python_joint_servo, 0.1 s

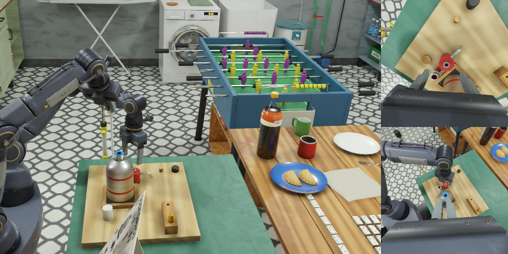R joints -33 20 3 53 0 91 147, 455 -13 427, 22 49 -85, 91 -41 0, 8. L joints 9 41 41 73 -40 88 -108, 524 139 140, -7 -3 -100, 62 -78 -1, 76. Torso joints 404. Base. Camera 499 -1351 1041, 15 88 -46, 99 -14 5
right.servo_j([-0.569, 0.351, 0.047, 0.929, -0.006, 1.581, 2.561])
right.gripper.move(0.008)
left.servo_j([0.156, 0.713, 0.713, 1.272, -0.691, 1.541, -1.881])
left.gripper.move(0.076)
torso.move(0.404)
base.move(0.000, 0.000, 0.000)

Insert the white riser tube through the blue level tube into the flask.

right.gripper.move(0.005)
left.servo_j([0.157, 0.716, 0.714, 1.329, -0.753, 1.469, -1.944])
